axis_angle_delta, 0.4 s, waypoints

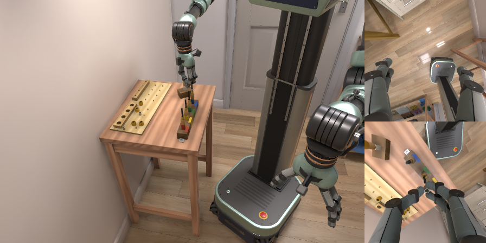R 234 -322 198, 1 6 -100, 12 99 6, 1, tips 0 -10 146, 12 9 146, -12 8 147. L 524 335 269, 0 0 -100, 0 -100 0, 126, tips 0 75 145, 12 -74 147, -12 -74 147. Base. Camera 972 410 850, -52 -56 -65, -69 72 -6

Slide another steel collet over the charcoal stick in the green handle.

right position: 0.0 0.4 -0.9; rotation: 0.44 0.04 0.90 1.1; gripper: 0.0; thumb: 0.0 0.1 -0.1; index: 0.0 -0.1 -0.1; middle: 0.0 -0.1 -0.1
left position: 0.0 0.0 0.0
base: 0.0 0.0 0.0
